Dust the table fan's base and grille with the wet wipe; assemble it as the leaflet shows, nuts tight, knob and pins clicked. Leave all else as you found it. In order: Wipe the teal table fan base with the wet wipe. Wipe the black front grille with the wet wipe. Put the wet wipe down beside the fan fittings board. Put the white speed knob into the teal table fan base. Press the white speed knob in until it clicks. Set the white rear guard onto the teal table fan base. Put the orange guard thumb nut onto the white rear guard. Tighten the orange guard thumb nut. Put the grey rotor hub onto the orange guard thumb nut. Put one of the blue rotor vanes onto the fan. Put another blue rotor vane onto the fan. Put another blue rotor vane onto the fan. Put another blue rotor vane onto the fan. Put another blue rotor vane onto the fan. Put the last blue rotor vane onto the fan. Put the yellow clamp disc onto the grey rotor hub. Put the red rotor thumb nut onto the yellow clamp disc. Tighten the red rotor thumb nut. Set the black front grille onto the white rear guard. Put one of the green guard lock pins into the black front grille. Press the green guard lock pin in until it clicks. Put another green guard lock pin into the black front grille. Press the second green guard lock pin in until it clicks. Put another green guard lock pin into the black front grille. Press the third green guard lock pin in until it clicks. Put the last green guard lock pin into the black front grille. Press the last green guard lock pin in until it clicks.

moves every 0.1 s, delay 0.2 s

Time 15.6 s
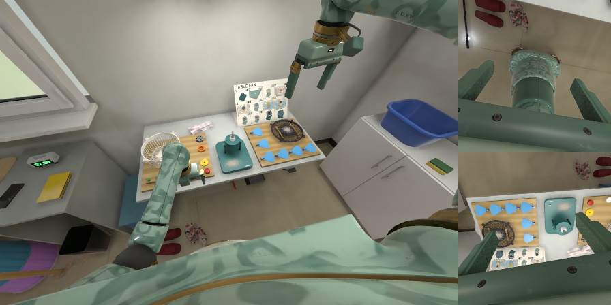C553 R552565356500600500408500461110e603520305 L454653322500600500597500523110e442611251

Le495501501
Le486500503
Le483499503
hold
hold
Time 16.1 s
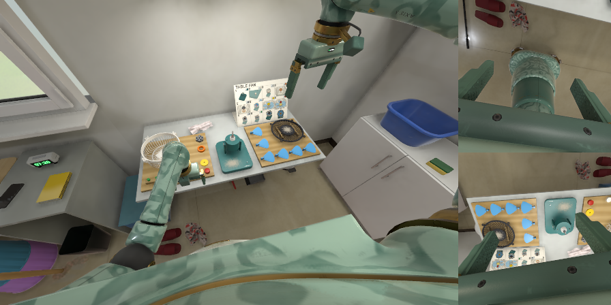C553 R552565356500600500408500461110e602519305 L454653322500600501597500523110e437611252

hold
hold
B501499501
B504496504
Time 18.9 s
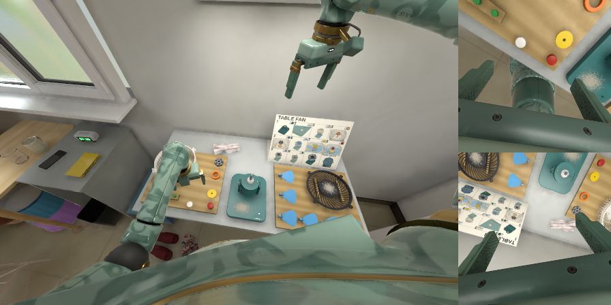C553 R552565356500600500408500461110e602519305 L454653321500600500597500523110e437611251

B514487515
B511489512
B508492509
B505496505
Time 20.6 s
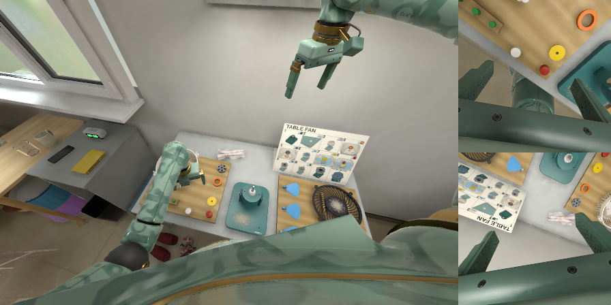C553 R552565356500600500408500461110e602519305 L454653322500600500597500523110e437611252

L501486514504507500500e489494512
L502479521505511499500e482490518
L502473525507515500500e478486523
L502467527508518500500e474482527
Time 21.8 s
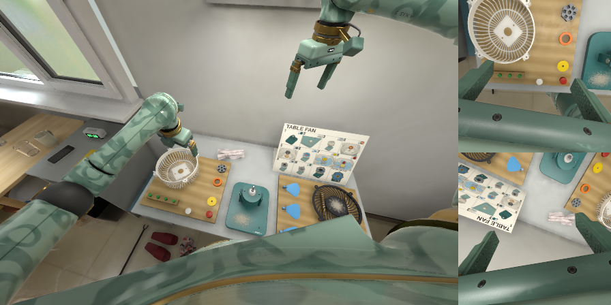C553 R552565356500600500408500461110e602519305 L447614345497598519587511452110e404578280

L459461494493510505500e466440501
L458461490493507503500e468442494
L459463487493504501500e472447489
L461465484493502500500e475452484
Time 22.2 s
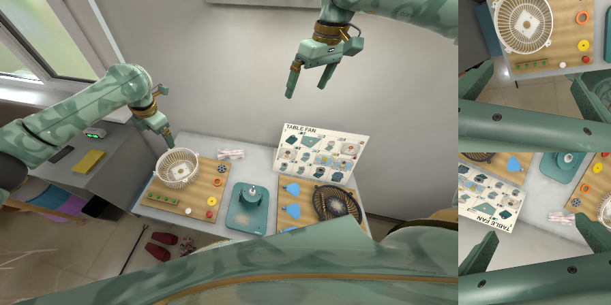C553 R552565356500600500408500461110e603520305 L432600343492599513578514439110e392559282

L466468483494500498500e479457483
Re500501500 L472471484495499497500e483464482
L476475485496498496500e486470482
L482479488497498496500e490476485
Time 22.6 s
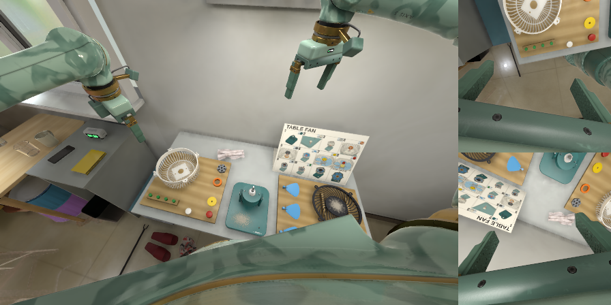C553 R552565356500600500408500461110e603519305 L417586337494600504576507436110e381538275

L487485490498498497500e493485489
L492490493499499498500e495492492
L496495496e498494496
Le500499500
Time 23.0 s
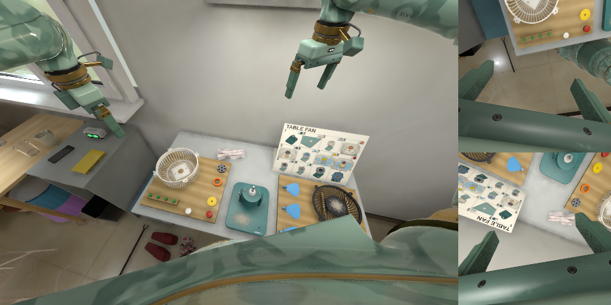C553 R552565356500600500408500461110e603520305 L409578332500600501578501438110e376527268

hold
hold
hold
R500500499 L500501500
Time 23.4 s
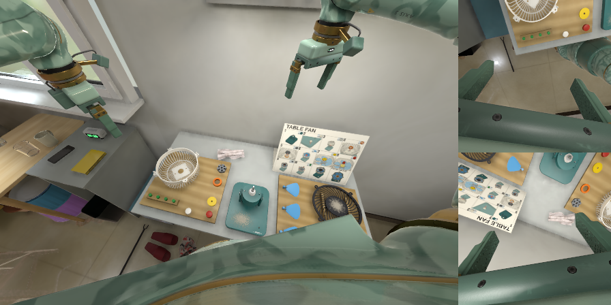C553 R552565356500600500408500461110e603520305 L409577332500600500578500438110e375527267

R500504499e500504500 L500504500e500503500
R500509500e500510500 L500508499e500508500
R500514500e500515501 L500513499e500514501
R500517500e500519501 L500518500e499519501
R500521500e501522501 L500522500e499523501
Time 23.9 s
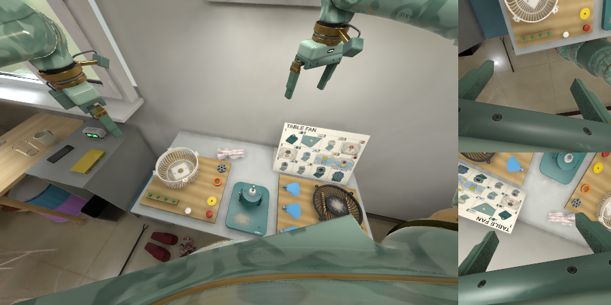C553 R552565356500600500408500461110e603520305 L409577332500600500578500438110e375526267

R500526500e501525501 L500526500e499525501
R500528500e501526502 L500527500e498525501
R500525499e501524501 L500524499e498524501
R500521499e501523501 L500521499499500499500e499523501
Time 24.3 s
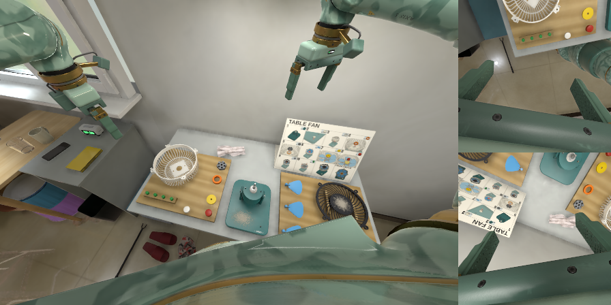C553 R553566355500600500408500461110e603520305 L409578331500600500578501438110e375527267

R500521499e501523502 L500522499e499523502
R500519500e501521502 L500520500500500500500e499520501
R500518500e501518501 L500518500e499518501
R501518499e501519501 L500518499e499519501
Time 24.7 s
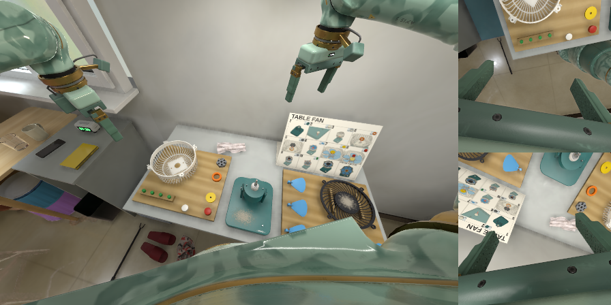C553 R553567354500600500408500461110e604523304 L410580329500600499578499438110e375529266

R501521499e501522502 L500520499e498521501
R500518500e500520502 L500518500e498519502
R499520500e500521502 L500520500e498521502
R500522499e501523502 L500522500e498523502
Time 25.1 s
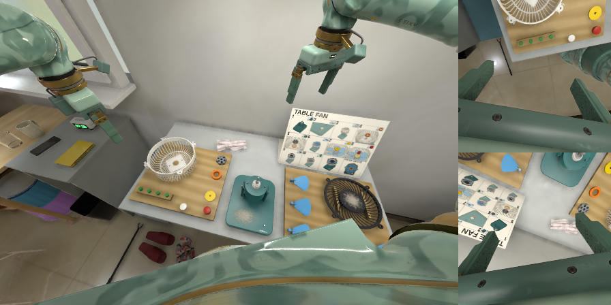C553 R553567352500600500408500461110e605522303 L410579328500600500578500438110e374528265

R500522499e501523502 L500522500e498523502
R500523500e501524503 L500523499e497523502
R500521500e501523503 L500521499e497522502
R500520499e501522502 L500520499e498521502
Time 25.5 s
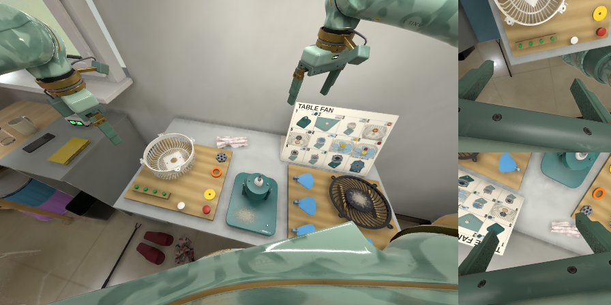C553 R554567350500600500408500461110e606521302 L410579326500600500578500438110e374528264

R500520499e501522502 L500521500e497522502
R500522499e501524503 L500522500e497523503
R500522500e502524503 L501522500e497523503
R501520500e502522503 L501520499e496520502
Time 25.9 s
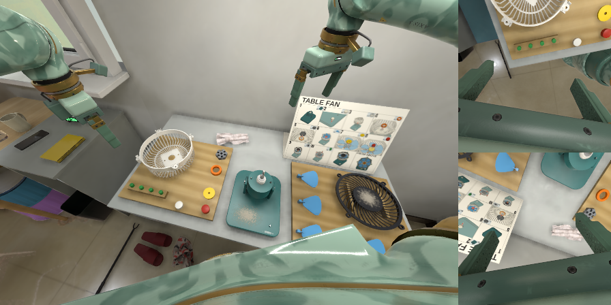C553 R554566347500600500408500461110e607523300 L411579323500600500578500438110e373529262

R501516499e502520502 L500516499e497518501
R500513498e501517502 L500512498e497516501
R500508499e500512502 L500508499e498511501
hold
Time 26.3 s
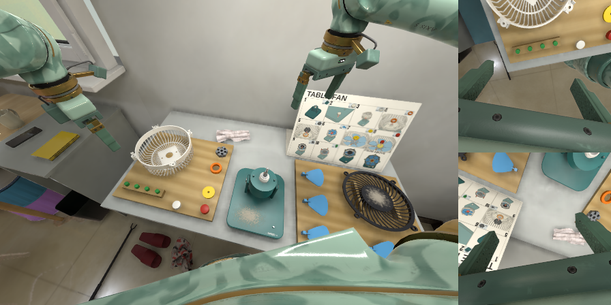C553 R555566345500600500408500461110e609524298 L412579321500600500578500438110e372529260

hold
hold
hold
hold
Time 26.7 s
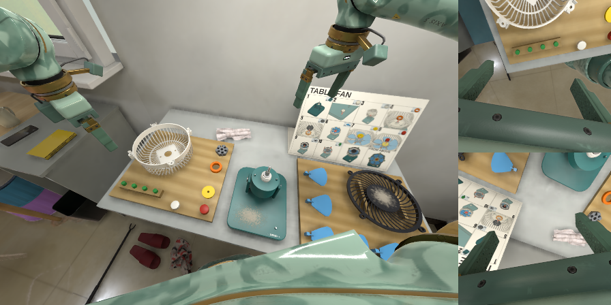C553 R555564343500600500408500461110e609522297 L412577319500600500578500438110e372527259

R495506504501500501500
R489513509503500501500
R479523517506501502500
R471533525509501504460
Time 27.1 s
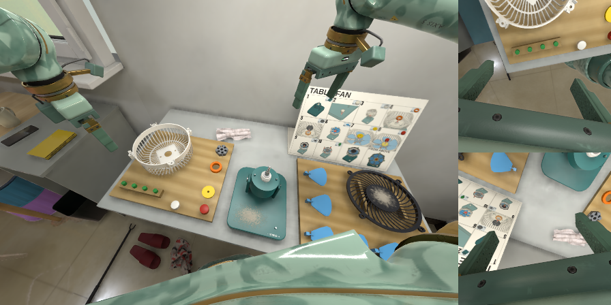C553 R554566345499600501408500461110e608523299 L412577320500600500578500438110e372527259

R467539530510501504500
R465541532511501505500
R464541532511501505500 L500499499
R463541532511501505500
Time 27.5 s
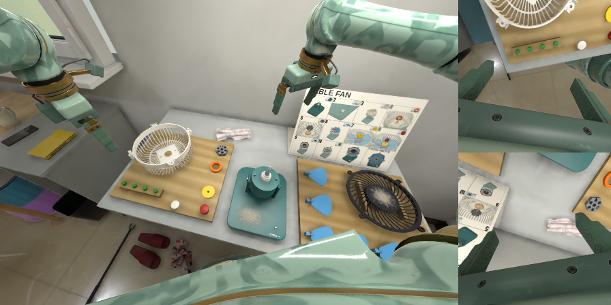C553 R541581356496599513407501463110e600531307 L412577319500600500578500438110e372527259

R463542532511501505500
R463542532512501505500
R463541532512501505500
R464540532512501505500
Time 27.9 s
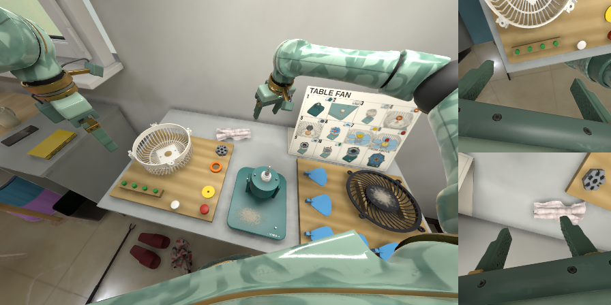C553 R528596368490596526407500464070e592539313 L412577319500600500578500438110e372527259

R464541532512501505500
R465541530511501505500e463527507
R470541526510501504500
R477538520508500503500
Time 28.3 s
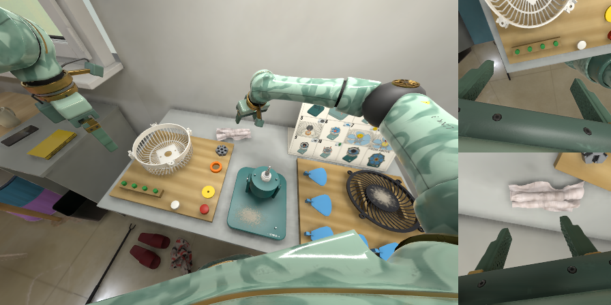C553 R511616384484589542406500466070e573554319 L412577319500600500578500438110e372527259

R488523511505500502500
R496507504
hold
hold
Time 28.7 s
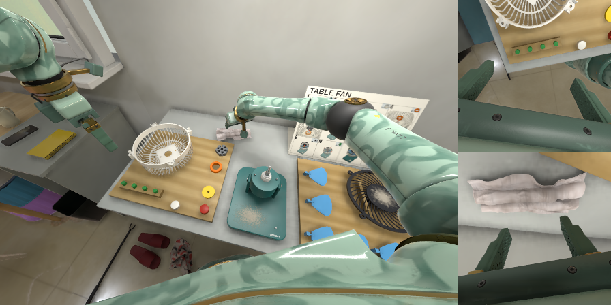C553 R503629391482585550406500466070e565561318 L412577319500600500578500438110e372527259

hold
hold
R501500500
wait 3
R500503501
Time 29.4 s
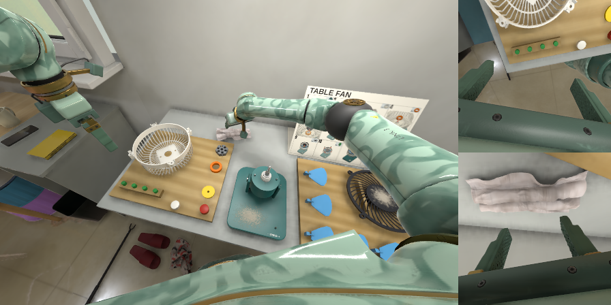C553 R503629392482584550406500467070e565561318 L412577319500600500578500438110e372527259

R500509501
R499517502
R499524503
R499527503
R500527502
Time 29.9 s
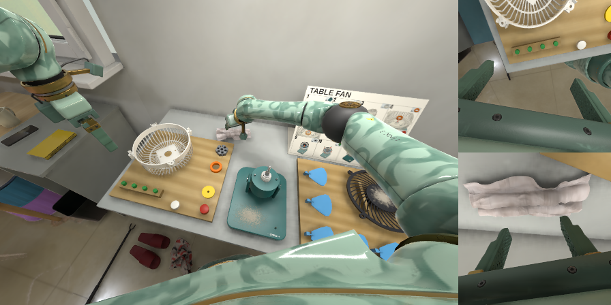C553 R503635393482585550406500467070e561565318 L412577319500600500578500438110e372527259

R499522501
R499517500
R500510500
R500505500500501500492
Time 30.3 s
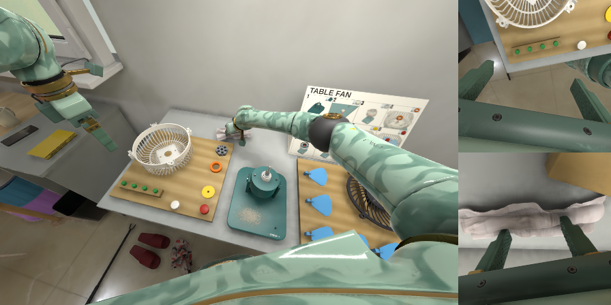C553 R502645394482585550406500467070e555571316 L412577319500600500578500438110e372527259

R501504499
R500504499499500500492
hold
R500504498500500501492
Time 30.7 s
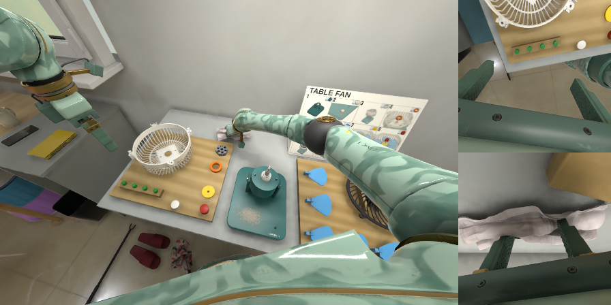C553 R502647394483584551405500467062e554571316 L412577319500600500578500438110e372527259

hold
R501504498499500500492
hold
R500504499499500500492
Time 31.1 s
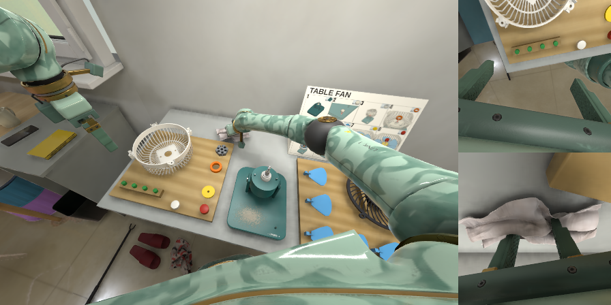C553 R502646394482584552406500467046e555571316 L412577319500600500578500438110e372527259

hold
R501504499499500500492
hold
R500504498499500500492
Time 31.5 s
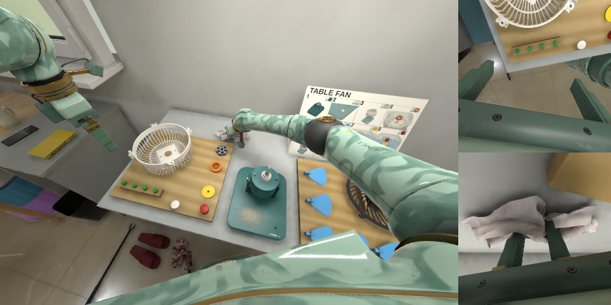C553 R502646394483584551406500467022e555571316 L412577319500600500578500438110e372527259

hold
R500504499499500501494
hold
R501504498499500500497
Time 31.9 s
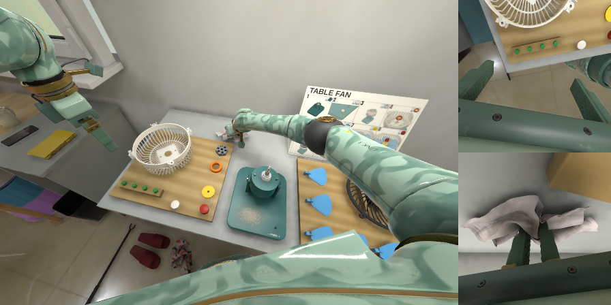C553 R502646394483584551406500467007e555571316 L412577319500600500578500438110e372527259

hold
R501502499499500500497
R501494498
R501483497e512487505
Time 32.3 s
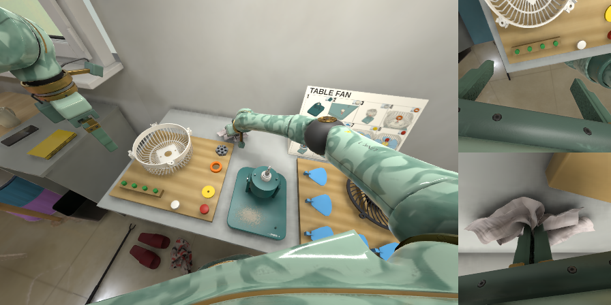C553 R502646394482584551405500467002e555571316 L412577319500600500578500438110e372527259

R501462496500499499500
R501447491499497498500
R499441483498494495500
R497444474498490491500e518464507
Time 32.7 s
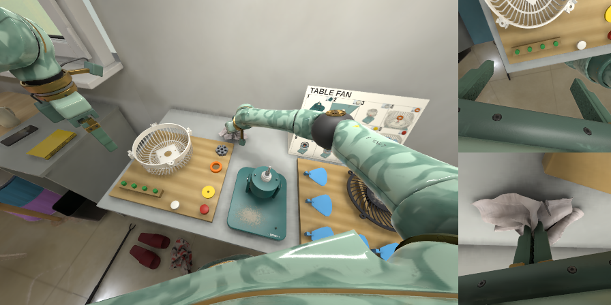C553 R502639393482584551406500467002e560566317 L412577319500600500578500438110e372527259

R495450465497487488500
R495462456495486486500
R494476447494485486500
R493488440493485486500
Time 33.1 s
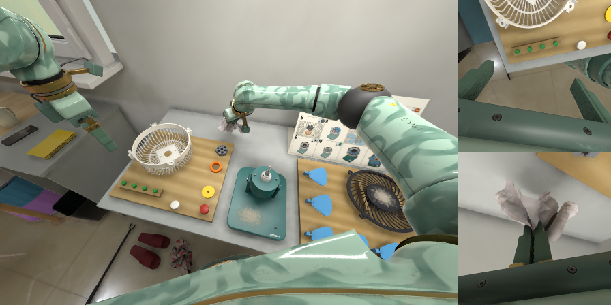C553 R501615382485587547412510454002e569552320 L412577319500600500578500438110e372527259

R493496435492485486500
R492499433492485486500
R493501432491485486500
R495501433491486486500
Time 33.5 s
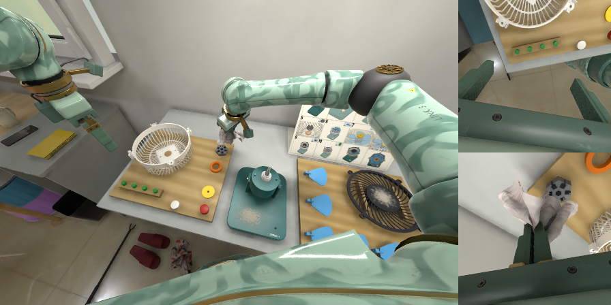C553 R497609354496594535429522433002e568543321 L412577319500600500578500438110e372527259

R498501433491486486500
R502501433490486486500
R509501432489487487500
R514502433488488487500
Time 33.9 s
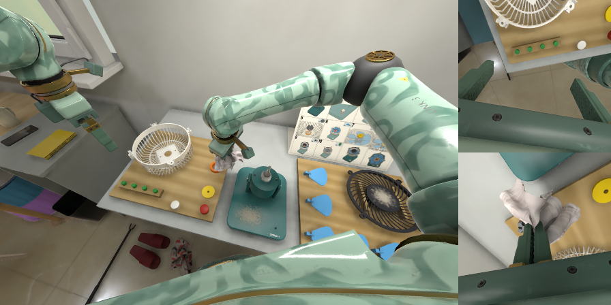C553 R495609326508597524449525417002e558537322 L412577319500600500578500438110e372527259

R518506436488488487500
R519511442489490488500
R519523454491493491500
R518536466494495494500
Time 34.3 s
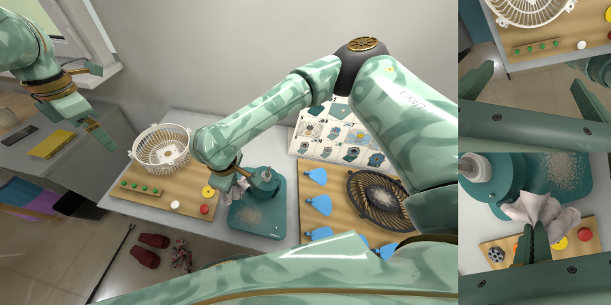C553 R500611302521597513467519408002e551534322 L412577319500600500578500438110e372527259

R515546478e497542498
R512548487499499500500e505545497
R508540493
R504527497
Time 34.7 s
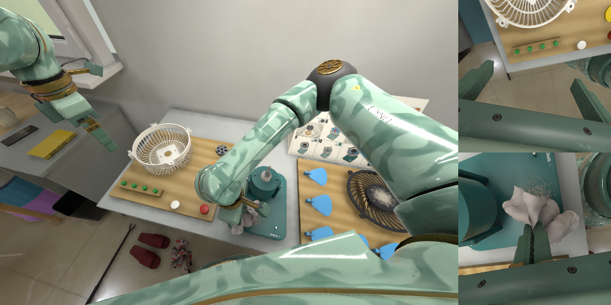C553 R508629286530595506475514404002e546551321 L412577319500600500578500438110e372527259

R501516499
R500509499
hold
hold
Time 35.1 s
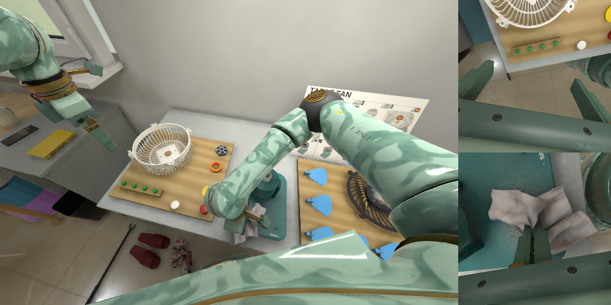C553 R510639285530595506475513404002e547557320 L412577319500600500578500438110e372527259

hold
R504502499
R509503497
R519503495
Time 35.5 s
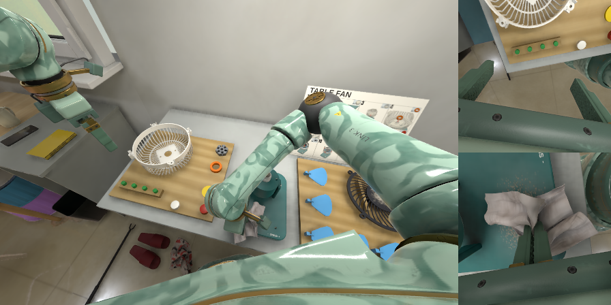C553 R510640285530595506475514404002e547558320 L412577319500600500578500438110e372527259

R528503494
R528503500503500498500
R520503507506500497500
R501503512506500497500 L500500500
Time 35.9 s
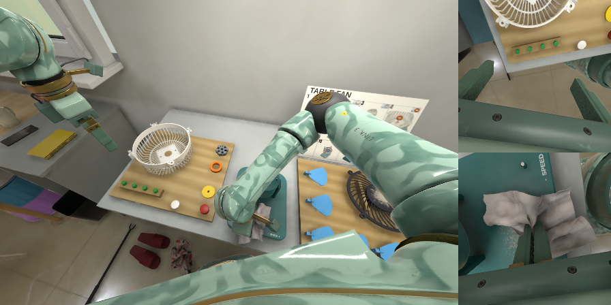C553 R518640284529595506476514404002e553557320 L412577319500600500578500438110e372527259

R482503513504500498500e482502499
R469503513e476504497
R465503510e475504496
R466503508e476504495
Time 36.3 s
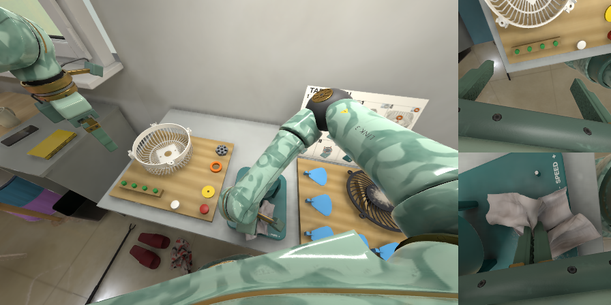C553 R517640288532594512476521405002e550556321 L412577319500600500578500438110e372527259

R469503505499500501500
R485504495496499502500
R504504485493500503500
R521504484494500503500
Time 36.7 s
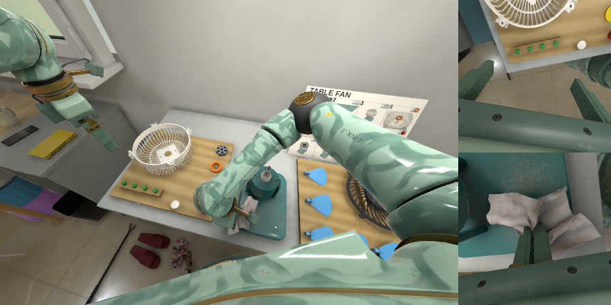C553 R503640291533594512476521405002e540557319 L412577319500600500578500438110e372527259

R532503488
R537503490
R536503492501500499500
R530503500504500498500e518502501
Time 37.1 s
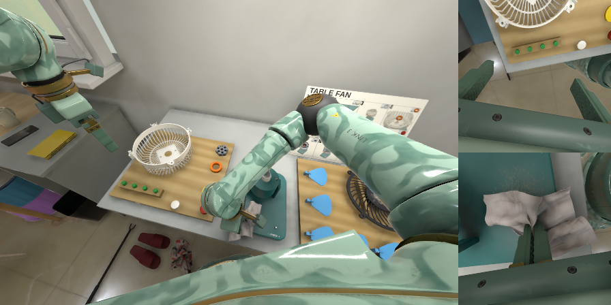C553 R511640285529596506476513404002e550558320 L412577319500600500578500438110e372527259

R520503508506500497500
R500503512506500497500
R480503513504500498500
R468503512
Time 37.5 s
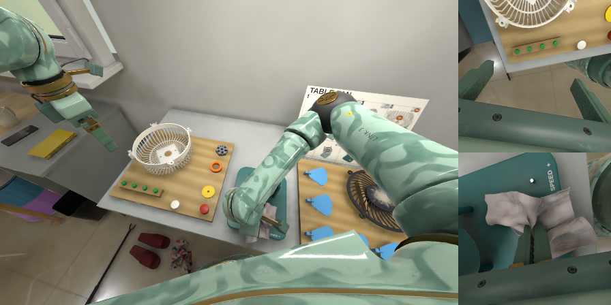C553 R521640286531594511476519405002e553557321 L412577319500600500578500438110e372527259

R465503510
R465503508
R470503504498500501500
R486504494495500502500
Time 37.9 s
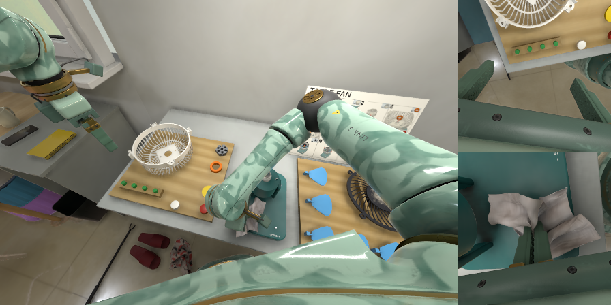C553 R509640290533594513476521405002e544556320 L412577319500600500578500438110e372527259

R506504485493500503500e515511500
R523504484e525509502
R533503488498500501500
R537503490
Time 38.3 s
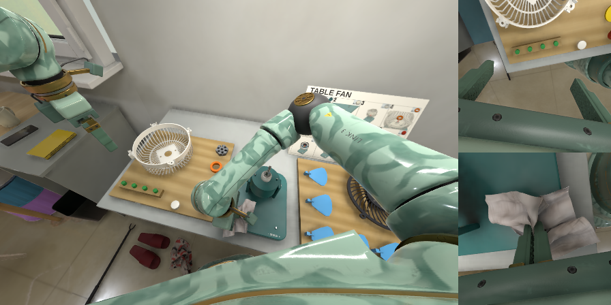C553 R504640287530595507476514404002e545559319 L412577319500600500578500438110e372527259

R536503491
R530503493
R522503495
R513503497
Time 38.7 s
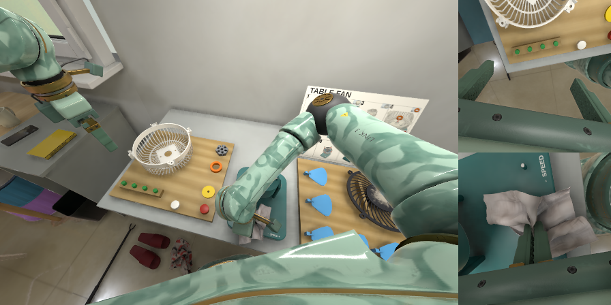C553 R518640283529596506476513404002e555558320 L412577319500600500578500438110e372527259

hold
hold
hold
R505498499498500500500
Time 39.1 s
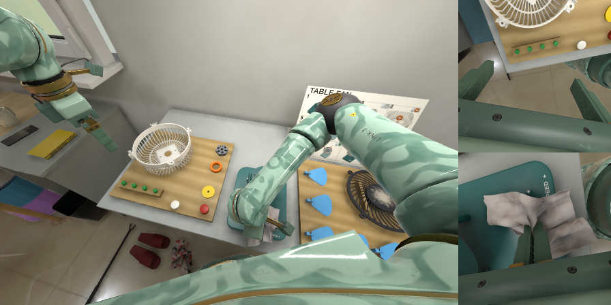C553 R522640282529595506476513404002e557558320 L412577319500600500578500438110e372527259

R509491498496500501500
R514480497492499502500
R519470497489499503500e542480497
R526468502489500503500e553476492
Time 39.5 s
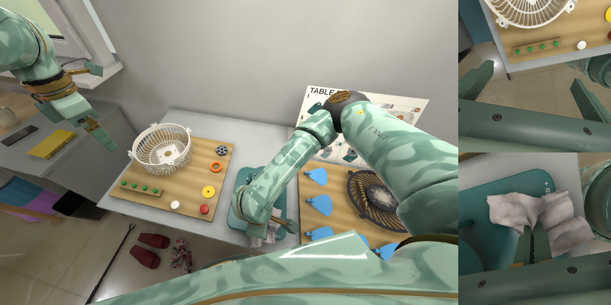C553 R525637281528596502476509403002e560557320 L412577319500600500578500438110e372527259

R532469509491500502500e558476485
R537473517494501501500
R542477524497502500500
R546480528499503500500
